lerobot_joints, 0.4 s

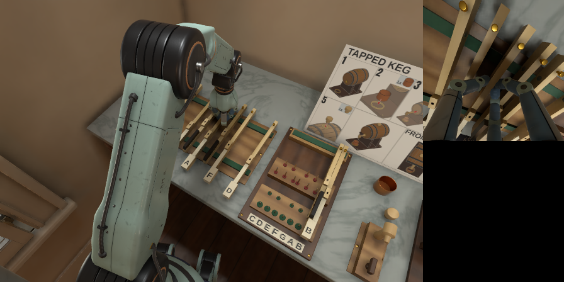R joints 10 33 92 3 46 100, 508 -94 21, 0 0 -100, -38 -93 0, 6, tips 0 -16 146, 5 7 143, -6 7 143. Torso joints 208. Base. Camera -52 -169 743, 54 12 -84, 17 -98 -2
{"j1.pos": 10.2, "j2.pos": 32.6, "j3.pos": 92.0, "j4.pos": 2.8, "j5.pos": 45.7, "j6.pos": 100.1, "grip.pos": 4, "thumb_x.pos": 0.0, "thumb_y.pos": -15.5, "thumb_z.pos": 146.0, "index_x.pos": 5.2, "index_y.pos": 7.0, "index_z.pos": 143.4, "middle_x.pos": -5.9, "middle_y.pos": 6.9, "middle_z.pos": 143.1, "t1.pos": 207.5, "forward.pos": 0.0, "left.pos": 0.0, "turn_left.pos": 0.0}

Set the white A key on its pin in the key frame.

{"j1.pos": 10.2, "j2.pos": 31.5, "j3.pos": 91.9, "j4.pos": 2.7, "j5.pos": 46.9, "j6.pos": 100.1, "grip.pos": 9, "thumb_x.pos": 0.0, "thumb_y.pos": 8.3, "thumb_z.pos": 131.3, "index_x.pos": -15.8, "index_y.pos": -9.1, "index_z.pos": 124.4, "middle_x.pos": 15.1, "middle_y.pos": -8.1, "middle_z.pos": 125.1, "t1.pos": 207.5, "forward.pos": -0.2, "left.pos": 0.0, "turn_left.pos": 0.0}
